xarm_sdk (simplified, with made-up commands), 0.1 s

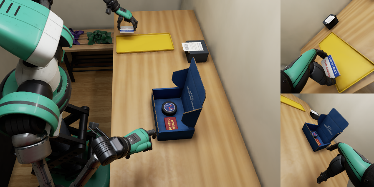R 421 -265 1024, 17 10 -98, 80 57 19, 96, tips 15 -12 123, 24 102 126, 6 106 126, -10 40 66, -21 39 59. L 391 568 950, 1 1 -100, -100 7 -1, 80, tips 15 -1 125, 24 -96 126, 6 -96 125, -10 -41 57, -21 -40 52. Base. Camera 398 -630 1775, 4 63 -78, 100 -6 0
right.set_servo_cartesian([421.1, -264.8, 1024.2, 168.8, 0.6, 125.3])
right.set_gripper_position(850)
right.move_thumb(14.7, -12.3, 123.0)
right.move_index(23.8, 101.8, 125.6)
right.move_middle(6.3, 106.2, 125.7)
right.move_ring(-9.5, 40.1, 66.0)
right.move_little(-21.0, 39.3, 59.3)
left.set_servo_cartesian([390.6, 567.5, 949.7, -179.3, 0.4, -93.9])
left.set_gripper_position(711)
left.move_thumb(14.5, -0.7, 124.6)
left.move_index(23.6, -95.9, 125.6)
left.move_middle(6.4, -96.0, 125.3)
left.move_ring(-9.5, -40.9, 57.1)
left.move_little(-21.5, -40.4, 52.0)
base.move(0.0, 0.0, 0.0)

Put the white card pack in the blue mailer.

right.set_servo_cartesian([421.1, -265.0, 1024.3, 168.8, 0.6, 125.3])
right.move_thumb(14.8, -11.6, 123.8)
right.move_index(24.1, 105.9, 124.0)
right.move_middle(6.2, 105.8, 125.6)
right.move_ring(-9.6, 40.2, 66.1)
right.move_little(-21.6, 39.5, 59.4)
left.set_servo_cartesian([394.3, 554.0, 951.4, -179.3, 0.1, -93.4])
left.set_gripper_position(578)
left.move_thumb(14.9, -15.2, 125.0)
left.move_index(23.6, -88.6, 126.5)
left.move_middle(6.2, -88.1, 125.1)
left.move_ring(-10.1, -41.5, 56.5)
left.move_little(-21.3, -40.9, 51.6)
base.move(0.1, 0.0, 0.0)
